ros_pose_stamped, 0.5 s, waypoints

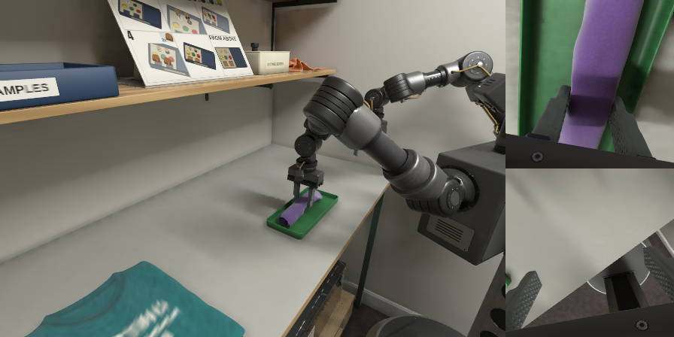R 450 88 155, 0 0 -100, 0 -100 0, 110. L 380 441 43, 0 0 -100, 90 44 0, 41. Camera -308 971 527, 83 -40 -39, -43 -90 1
right_pose: {position: {x: 0.4496, y: 0.0880, z: 0.1553}, orientation: {x: 1.000, y: 0.000, z: 0.000, w: 0.001}}
right_gripper: {position: 0.1100}
left_pose: {position: {x: 0.3799, y: 0.4410, z: 0.0435}, orientation: {x: -0.528, y: -0.849, z: -0.002, w: 0.001}}
left_gripper: {position: 0.0410}

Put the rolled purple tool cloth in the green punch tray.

right_pose: {position: {x: 0.4488, y: 0.0870, z: 0.1558}, orientation: {x: 1.000, y: -0.001, z: 0.000, w: 0.000}}
left_pose: {position: {x: 0.3659, y: 0.4331, z: 0.0193}, orientation: {x: -0.529, y: -0.849, z: -0.002, w: 0.001}}
left_gripper: {position: 0.0336}
